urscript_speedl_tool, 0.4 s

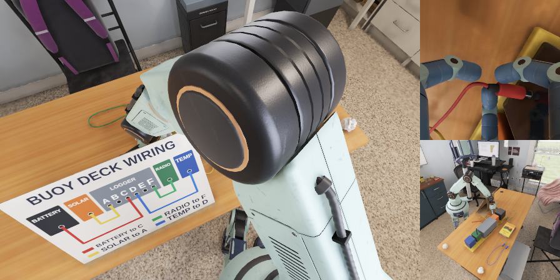R -186 643 255, -14 98 13, -17 -16 97, 16, tips 0 -18 133, 13 7 131, -14 7 132. Base. Head 17 66. Camera 680, 0 92 40, 100 0 0

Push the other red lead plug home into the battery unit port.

speedl(in_tool([0.000, -0.001, -0.004, 0.02, -0.04, -0.13]), a=5)
rq_move(216)
set_thumb([0.000, 0.000, 0.000])
set_index([-0.010, -0.009, -0.004])
set_middle([0.008, -0.007, -0.001])
set_base([0.000, 0.000, 0.000])
set_head([0.00, 0.00])
